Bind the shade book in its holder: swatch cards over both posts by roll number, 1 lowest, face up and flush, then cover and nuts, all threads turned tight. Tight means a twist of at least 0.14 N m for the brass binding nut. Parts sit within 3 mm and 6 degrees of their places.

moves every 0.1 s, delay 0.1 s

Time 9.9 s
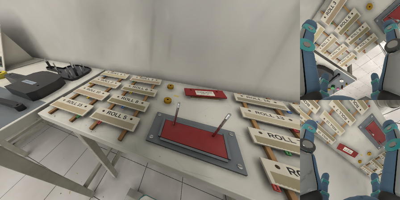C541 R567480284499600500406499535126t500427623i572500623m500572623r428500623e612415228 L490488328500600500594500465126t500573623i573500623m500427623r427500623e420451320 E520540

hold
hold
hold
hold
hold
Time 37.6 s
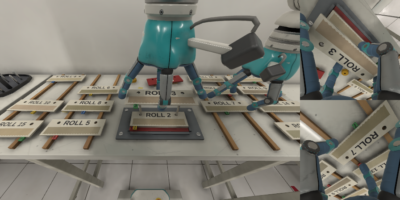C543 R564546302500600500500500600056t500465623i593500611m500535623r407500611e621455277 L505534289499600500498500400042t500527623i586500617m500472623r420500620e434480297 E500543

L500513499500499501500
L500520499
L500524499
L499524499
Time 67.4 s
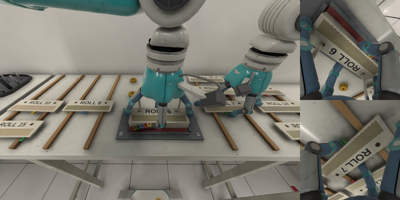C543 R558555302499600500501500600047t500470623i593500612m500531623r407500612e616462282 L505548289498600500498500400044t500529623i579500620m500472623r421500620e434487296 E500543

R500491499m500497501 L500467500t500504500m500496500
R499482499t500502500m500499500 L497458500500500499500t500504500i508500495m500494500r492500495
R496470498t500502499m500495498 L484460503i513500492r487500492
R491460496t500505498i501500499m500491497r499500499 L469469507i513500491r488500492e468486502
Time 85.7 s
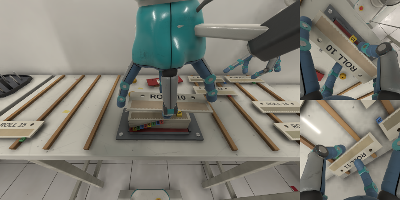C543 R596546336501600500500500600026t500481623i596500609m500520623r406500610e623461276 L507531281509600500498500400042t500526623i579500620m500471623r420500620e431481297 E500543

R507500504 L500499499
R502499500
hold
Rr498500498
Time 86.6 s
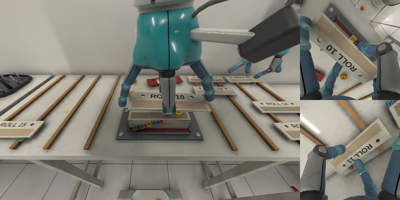C543 R600547338500600500499500600026t500481623i596500609m500520623r407500612e623463277 L506531284510599500498500400042t500526623i579500620m500471623r420500620e429481297 E500543

Rr498500498 L494502509500500499500
R500499499 L497502504
Rr496500496 L499502501
L500502500
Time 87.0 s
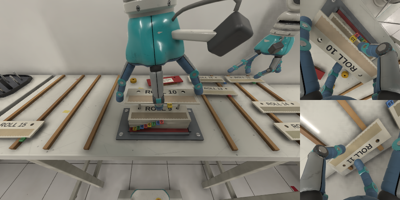C543 R600547338500600500499500600026t500481623i596500609m500520623r408500612e623463277 L504532288512599499499499400042t500526623i579500620m500471623r420500620e425482297 E500543

L500502499
L500502499
hold
hold
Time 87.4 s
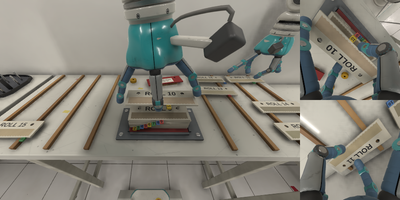C543 R600547338500600500499500600026t500481623i596500609m500520623r408500612e623463277 L503534288512599499499499400042t500526623i579500620m500471623r420500620e425483297 E500543

hold
R499506499500501500500 L500504499
R498513498 L499511499
R498514498 L499517499
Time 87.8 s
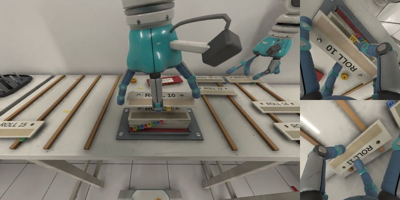C543 R600549338500600499499501600026t500481623i596500609m500520623r408500612e622464277 L503536288512599499499499400042t500526623i579500620m500471623r420500620e425483297 E500543

R499512498501501500500 L500519499
R500507497 L500516499
R500503493 L500511499
R500503490 L500505500
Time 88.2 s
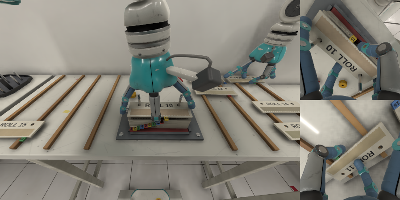C543 R600553338500600501501499600025t500481623i596500609m500519623r408500612e622466277 L503543288512599499499499400042t500526623i579500620m500471623r420500620e425488296 E500543

R501502489 L500502499t500495499m500506499
R501501490m500502502 L500499499t500498500m500502500
R501500493m500503502 L500497499t500501500m500499500
R501497496 L500490500t500503500m500498500
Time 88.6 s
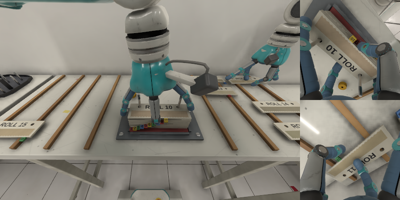C543 R600553334500600501500499600023t500481623i596500609m500518622r408500612e624465275 L503544288512599499499499400043t500526623i579500620m500470623r420500620e425489295 E500543

R501494499t500496500m500508502 L500481500t500504500m500497500
R501491504t500487500m500518501 L498468500500500501500t500504500m500496500
R500490508m500514500 L492460498t500506500i508500496r492500495
R499491509m500508499 L474467497500500502500i510500494r489500493
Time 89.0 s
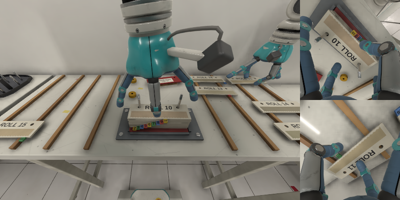C543 R600551335500600500500500600037t500475623i596500609m500526624r408500612e624464275 L503537288511599499499499400050t500530623i579500620m500467623r420500620e425484296 E500543

R500493508m500501499 L457481497500499502500i511500493r487500492
R500495504 L448492496i509500493r491500494
R499497501 L445497496500500502500i507500495r494500495
L446499496i505500496r497500497
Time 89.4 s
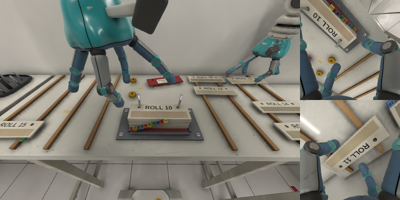C543 R600549338500600500500500600052t500468623i596500609m500533623r408500612e623464277 L487528287510600499500499400056t500535623i591500613m500465623r407500612e410478295 E500543

L446500496500500502500r498500498
L446504496500500502500i502500499r498500498
L447508496500500502500r498500498
L449512496500499502500r498500498
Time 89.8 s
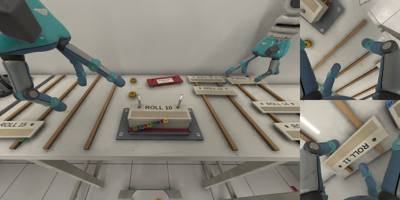C543 R600548338500600500500500600052t500468623i596500609m500533623r408500612e623464277 L463528286507600500500500400056t500535623i596500609m500465623r407500611e387475285 E500543

L449516496500499502500r498500498
L449518496500500502500i501500499r498500498
L450518496500500502500
L451518496500500502500r498500498
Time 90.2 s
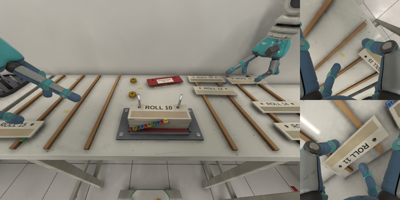C543 R600548338500600500500500600052t500468623i596500609m500533623r408500612e623464277 L440535285504600500500500400056t500535623i595500610m500465623r408500613e368473268 E500543

L451518497501500502500
L456516497501500502500
L464513497500500502500
L475509498r496500497
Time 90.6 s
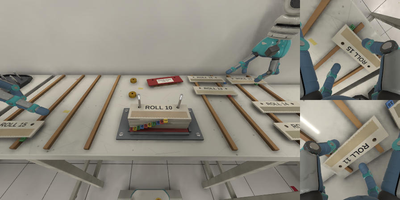C543 R600548338500600500500500600052t500468623i596500609m500533623r408500612e623464277 L418544284502600500500500400056t500535623i595500610m500465623r410500614e358469251 E500543

L483505499500499501500
L492502499
L498500499500500501500r497500497
Lr497500497
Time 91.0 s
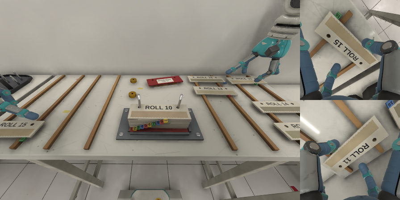C543 R600548338500600500500500600052t500468623i596500609m500533623r408500612e623464277 L412547283500600500501500400056t500535623i595500610m500465623r407500611e355466246 E500543

Lr497500497
R500499499 L500498499
R501502501
R501506503
R501510503
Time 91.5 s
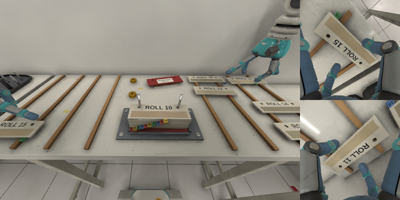C543 R600549339500600500500500600052t500468623i596500609m500533623r408500612e622464277 L412547283500600500501500400056t500535623i595500610m500465623r407500611e355466246 E500543

R500512502e495504504
R500510501501500501500e497505503
R500506500t500504500m500496500e499503501
R501503498500500500500t500505500m500495500e500503500
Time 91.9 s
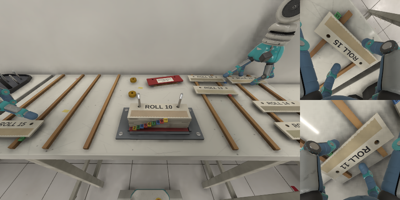C543 R600553340500600501500499600052t500468623i596500609m500533623r408500612e621466279 L412546283500600500501500400056t500535623i595500610m500465623r407500611e355466246 E500543

Rt500505500m500495500e500500499
Rt500505500m500495500
R500497499t500502499m500496499r496500497
R499491498t500505498i497500502m500491497r499500499
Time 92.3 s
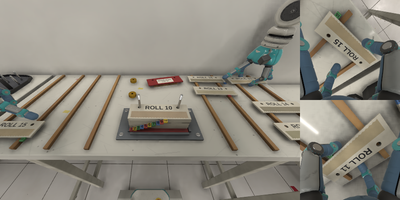C543 R600555340500600501500499600043t500472624i596500609m500529624r408500612e621467279 L412547284500600500501500400056t500535623i595500610m500465623r407500611e356466246 E500543

R497481497i495500504r502500502
R485475490t500507498i495500504m500490497r505500504
R471474482i495500504m500491497r505500504
R461476477i495500504r505500503
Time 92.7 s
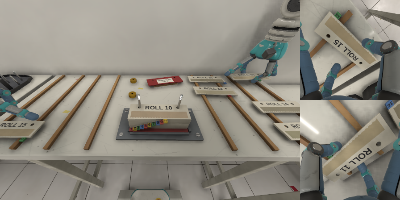C543 R597549338500600501500499600042t500473623i592500612m500528623r409500613e622463277 L412547283500600500501500400056t500535623i595500610m500465623r407500611e355467246 E500543

R457480474i494500504r503500502
R456483472i494500504r504500502
R454483471r505500503
R454483472i496500502r505500503e488487508
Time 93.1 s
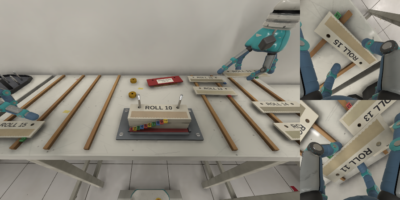C543 R579540327500600501500499600041t500473623i585500617m500528623r414500616e622456277 L412547283500600500501500400056t500535623i595500610m500465623r407500611e355467246 E500543

R455483473500501500500r505500503
R454483472
R455483472i497500501
R455484472
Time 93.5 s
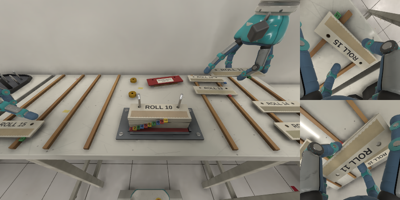C543 R562534317500600501501499600041t500473623i581500619m500528623r419500619e616451281 L412546283500600500501500400056t500535623i595500610m500465623r407500611e356466246 E500543

R454486472499500500500
R453490472e466494518
R453494471e462494518
R453497471
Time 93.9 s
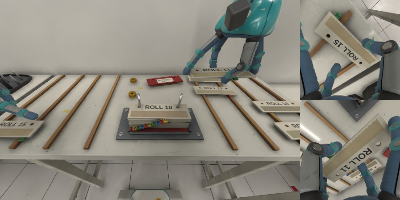C543 R539528303500600500501500600041t500473623i579500620m500528623r420500620e604448288 L412546283500600500501500400056t500535623i595500610m500465623r407500611e355466246 E500543

R453498472
R453499471
R454500472500501500500
R460502475
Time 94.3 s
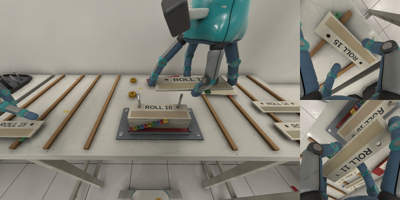C543 R518527291500600500501500600041t500473623i579500620m500528623r420500620e585448295 L412547283500600500501500400056t500535623i595500610m500465623r407500611e355466246 E500543

R467503480e462501503
R478506486e475503502
R488507492e485505501
R495504496e494505501
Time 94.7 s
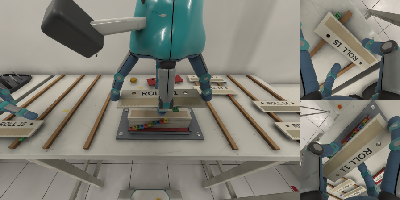C543 R504529283501600500502500600041t500473623i579500620m500528623r420500620e568449297 L412546283500600500501500400056t500535623i595500610m500465623r407500611e355466246 E500543

Re498502500
R500499499500500501500
hold
R500498500
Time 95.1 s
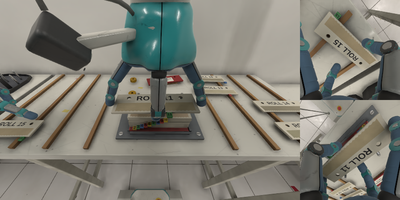C543 R502530281500600500502500600041t500473623i579500620m500528623r420500620e567450297 L412546283500600500501500400056t500535623i595500610m500465623r407500611e355466246 E500543

R500499501
R503499506
R506500511
R507501514499500501500
